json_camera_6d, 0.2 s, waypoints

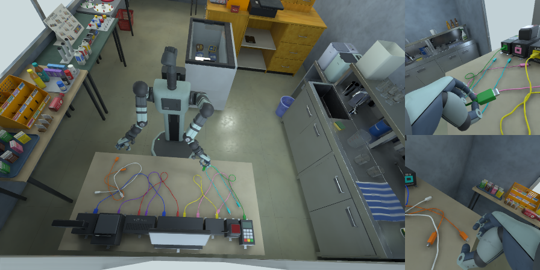R -558 109 1298, -11 85 52, -99 -7 -9, 22, tips 13 15 90, 13 63 92, 5 37 62, -8 34 55. L 18 233 1331, -11 89 44, -99 -7 -9, 0, tips 13 -30 90, 16 -44 92, 6 -38 53, -8 -36 48. Base. Camera 1336, 12 -55 -83
{"right": {"position": [-0.558, 0.109, 1.298], "rotation": [0.041, 0.526, -0.849, -0.993, -0.072, -0.093], "gripper": 0.022, "thumb": [0.013, 0.015, 0.090], "index": [0.013, 0.063, 0.092], "middle": [0.005, 0.037, 0.062], "ring": [-0.008, 0.034, 0.055]}, "left": {"position": [0.018, 0.233, 1.331], "rotation": [0.053, 0.445, -0.894, -0.993, -0.071, -0.094], "gripper": 0.000, "thumb": [0.013, -0.030, 0.090], "index": [0.016, -0.044, 0.092], "middle": [0.006, -0.038, 0.053], "ring": [-0.008, -0.036, 0.048]}, "base": [0.000, 0.000, 0.000]}

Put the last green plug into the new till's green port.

{"right": {"position": [-0.558, 0.111, 1.298], "rotation": [0.041, 0.528, -0.848, -0.993, -0.072, -0.093], "gripper": 0.023, "thumb": [0.013, 0.015, 0.090], "index": [0.013, 0.063, 0.092], "middle": [0.005, 0.037, 0.062], "ring": [-0.008, 0.034, 0.054]}, "left": {"position": [0.018, 0.235, 1.331], "rotation": [0.052, 0.449, -0.892, -0.993, -0.070, -0.093], "gripper": 0.000, "thumb": [0.015, -0.035, 0.088], "index": [0.017, -0.039, 0.089], "middle": [0.006, -0.038, 0.053], "ring": [-0.008, -0.036, 0.048]}, "base": [0.024, -0.008, 0.000]}
